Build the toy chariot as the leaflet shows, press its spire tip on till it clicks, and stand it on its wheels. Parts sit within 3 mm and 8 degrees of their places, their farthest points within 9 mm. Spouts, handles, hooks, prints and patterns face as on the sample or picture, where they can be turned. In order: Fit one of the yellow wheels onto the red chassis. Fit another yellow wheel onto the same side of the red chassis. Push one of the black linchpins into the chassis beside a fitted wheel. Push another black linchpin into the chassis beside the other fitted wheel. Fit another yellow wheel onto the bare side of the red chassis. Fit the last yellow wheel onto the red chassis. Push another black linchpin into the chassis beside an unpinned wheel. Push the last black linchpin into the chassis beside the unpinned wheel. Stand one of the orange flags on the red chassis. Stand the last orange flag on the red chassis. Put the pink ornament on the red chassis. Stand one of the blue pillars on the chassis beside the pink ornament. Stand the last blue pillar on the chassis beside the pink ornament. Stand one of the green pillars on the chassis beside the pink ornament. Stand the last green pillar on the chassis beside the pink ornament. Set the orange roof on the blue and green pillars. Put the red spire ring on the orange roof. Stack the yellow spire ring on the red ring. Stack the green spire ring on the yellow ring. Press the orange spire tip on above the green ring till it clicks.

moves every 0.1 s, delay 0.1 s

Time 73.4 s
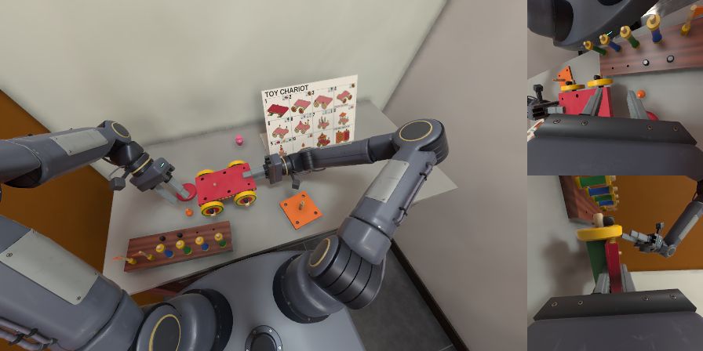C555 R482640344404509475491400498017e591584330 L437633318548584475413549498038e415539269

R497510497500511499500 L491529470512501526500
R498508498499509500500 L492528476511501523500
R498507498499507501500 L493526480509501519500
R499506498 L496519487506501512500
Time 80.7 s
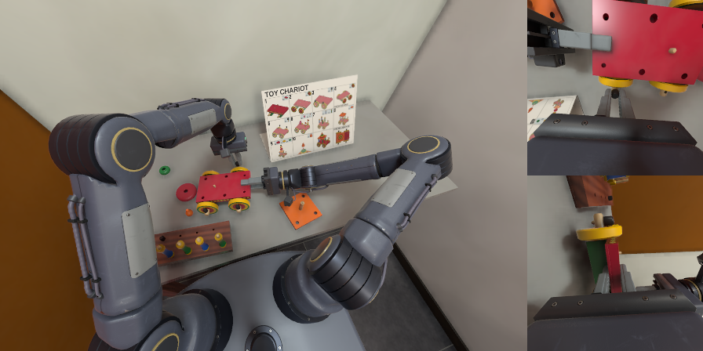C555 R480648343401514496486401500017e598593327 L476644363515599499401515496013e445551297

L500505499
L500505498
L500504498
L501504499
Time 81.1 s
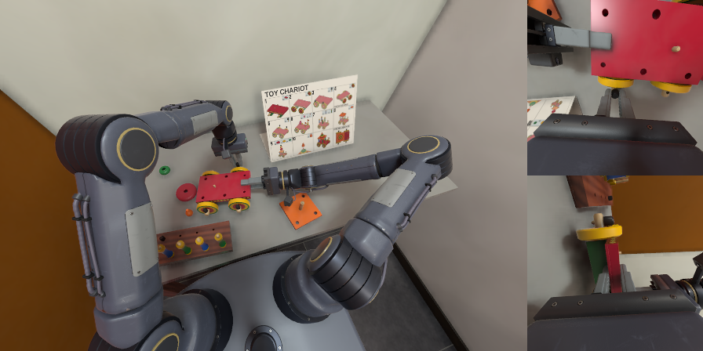C555 R480648343401514496486401500017e598593326 L476646364515599499401515496013e446552298

L501505499
L500506499
L500506499500500500500
L500506499
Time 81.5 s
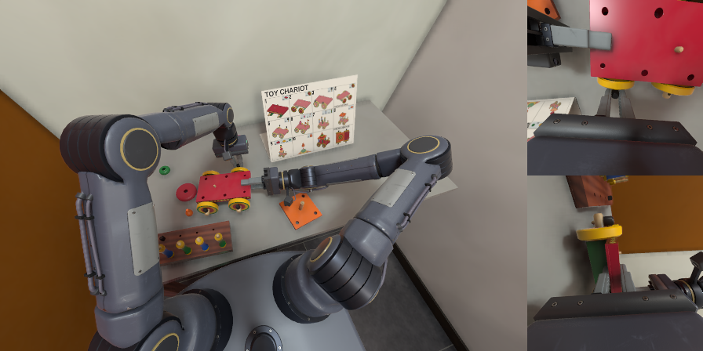C555 R480648343401514497486401501017e598593327 L477648364515599499401515496013e446553299

L500507498
L500507498
L500507499
L500507499
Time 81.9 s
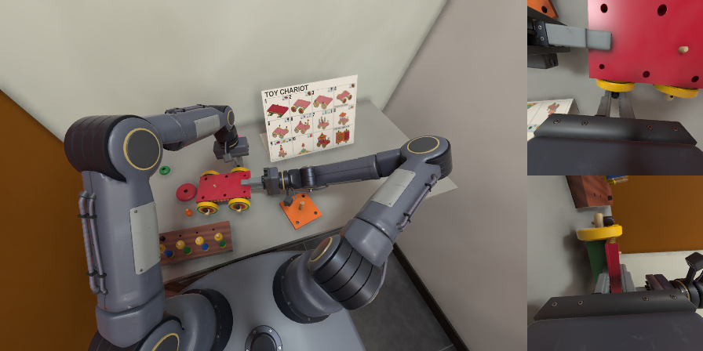C555 R480648343401514496486401501017e598593327 L477650363515599499401515496013e446554299

L500507499
hold
hold
hold
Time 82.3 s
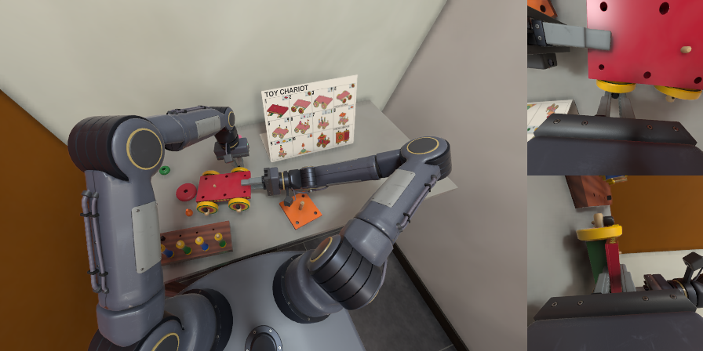C555 R480648343401513497487401502017e599594327 L477651364515599498401515496013e446554300

L499502499500500500513
L499500499
L500499499
L500500499
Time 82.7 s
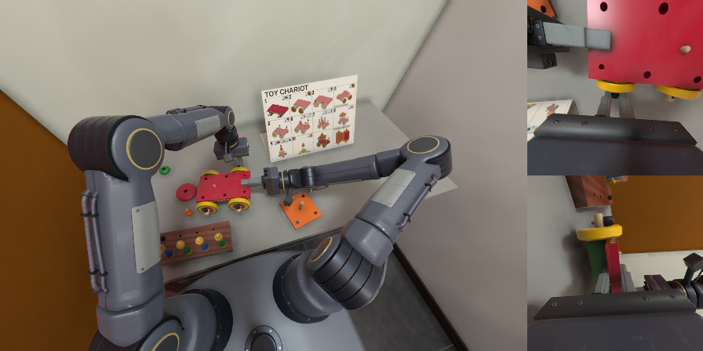C555 R480648343401514497486401501017e598593327 L477651364515599498401515496015e446554300

hold
L499498499
L499494499
L498489499
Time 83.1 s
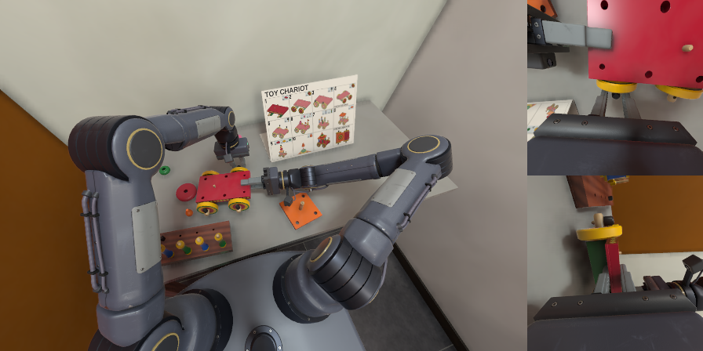C555 R480648342401515496485401500017e598592326 L477651364515599498401515496026e446554300

L496478499
L494468499500500500505
L489462494
L484464488500500501500
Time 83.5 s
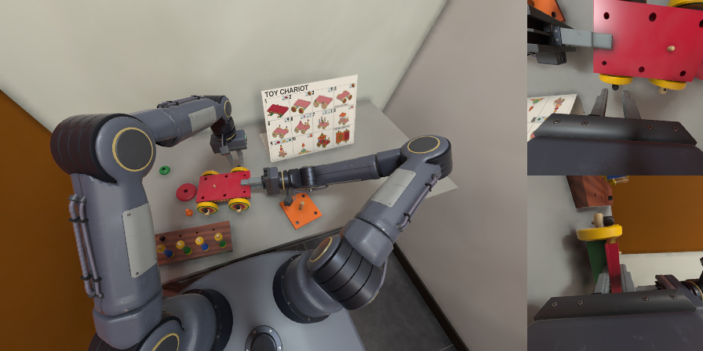C555 R480648342401514496486401500017e598593326 L475641364515599498401515496026e445551297

L477476478500501502500
L472490470500502502500
L466501462500502502500
L463509456500502503500
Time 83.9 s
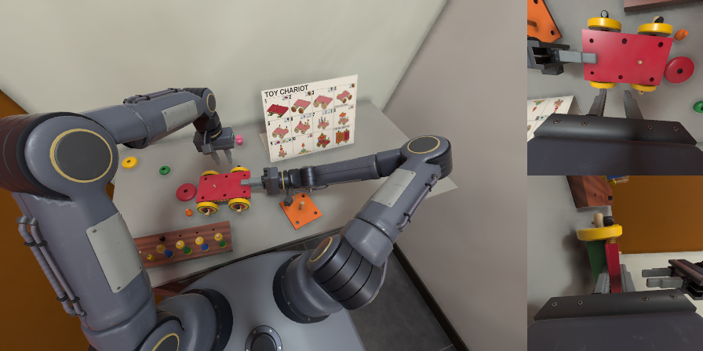C555 R480648343401514496486401500017e598593326 L465632354512599498401512497031e439543287

L462513454500502503500
L462513455500502503500
L462513455500502503500
L463512456500502503500
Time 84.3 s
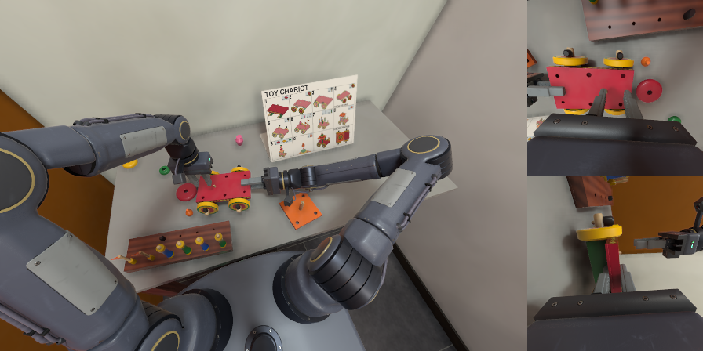C555 R480648343401514496486401500017e598593327 L448638334508600498400508500031e430536273

L463512455500502503500
L462513454500502503500
L463513456500502503500
L464512458499502503500
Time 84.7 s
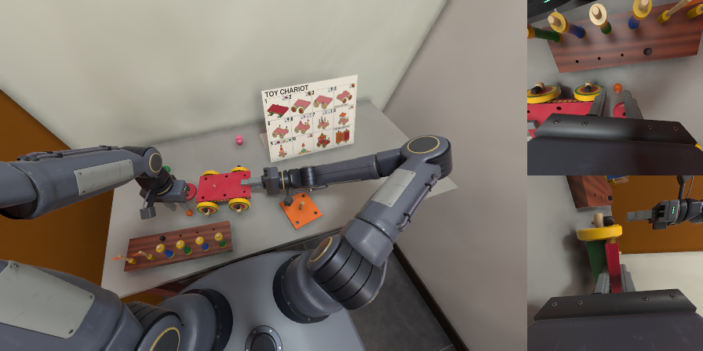C555 R480648343401514496486401500017e599593327 L432644315504600499400504503031e423533260

L469513463499502503500
L475514469500502502500
L485511480
L491508489
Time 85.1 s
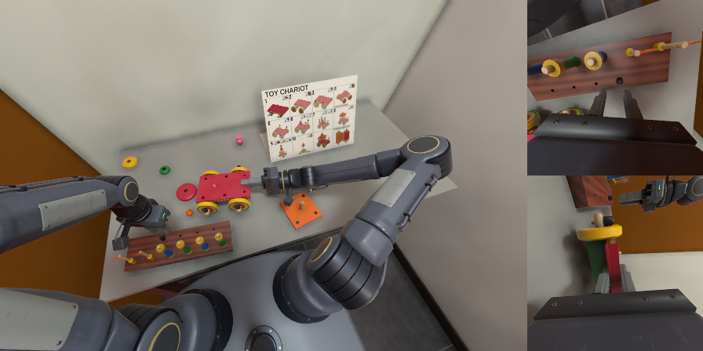C555 R480648343401514496486401500017e599593327 L420650301501600499400501506031e419533250

L496504496
L499501498
L500500499500500501500
hold
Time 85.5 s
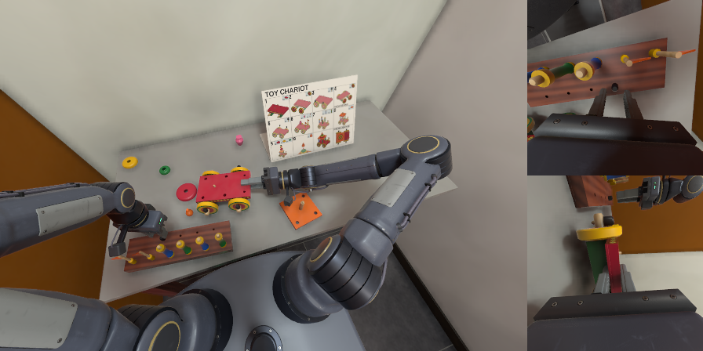C555 R480648343401514496486401500017e599593327 L419652300501600498400501506031e418533250

hold
L500502499
L500505499
L500509499
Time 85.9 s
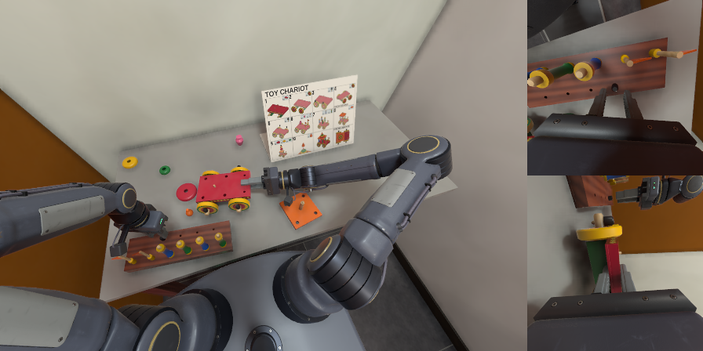C555 R480648343401514496486401500017e599593327 L419652300500600498400500506031e418533251

L500512499
L500513499
L500511499
L500508499
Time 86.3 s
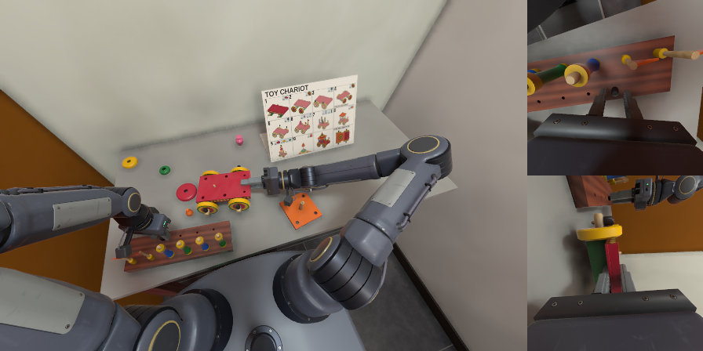C555 R480648343401514496486401500017e599593327 L419658300500600498400500506031e418534256

L500504499
hold
hold
L500499499500500500469
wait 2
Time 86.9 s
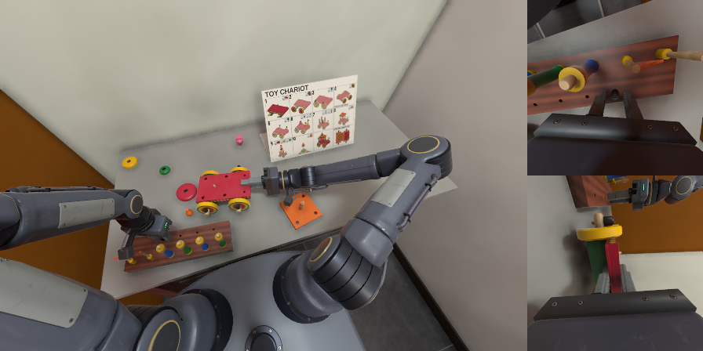C555 R480648343401514496486401500017e599593327 L419659300500600498400500506031e418534259

hold
hold
hold
hold
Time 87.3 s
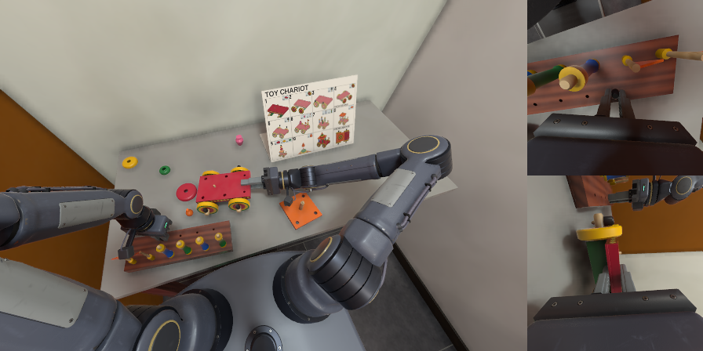C555 R480648343401514496486401500017e599593327 L419659300500600498400500506012e418534259

hold
L500496499
L500491499
L500484499
L500477500
L501471502
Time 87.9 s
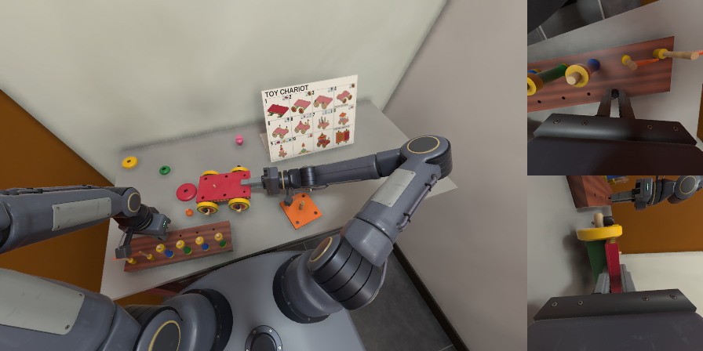C555 R480648343401514496486401500017e599593327 L419656300500600498400500506012e418533254

L503468505
L507467514500499499500
L511469524500498498500
L516470535500498497500
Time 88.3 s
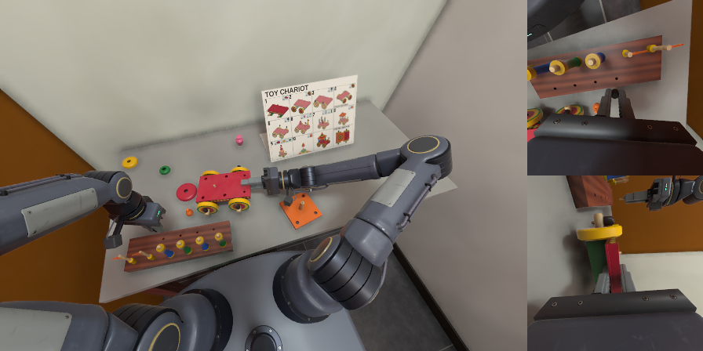C555 R480648343401514496486401500017e599593327 L420642303501600499400501506012e418532245

L519474542500498497500
L521478547500498497500
L522483549500498496500e514504540
L523491550500498496500e515507543
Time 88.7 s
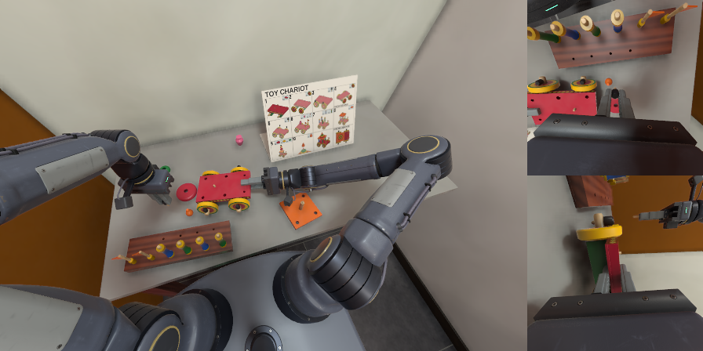C555 R480648343401514496486401500017e598593327 L428631321505600498400505503012e421533254

L523498552501498497500
L522505552501497497500
L522511549501497496500
L520519544501498496500
